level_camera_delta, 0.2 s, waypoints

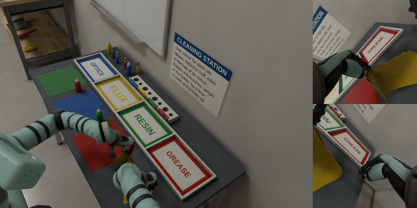R 30 906 491, 0 100 0, 85 0 53, 0, tips 12 47 100, 20 42 103, 3 40 104. L -63 907 650, 0 100 0, -84 0 -54, 0, tips 16 -42 101, 19 -45 106, 6 -40 102. Base. Camera 1066, 5 68 73, 100 -7 0

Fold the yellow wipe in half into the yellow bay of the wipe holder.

R501500500t498488504i501502501m500502501 L500500500t502475483i496528484m499506496
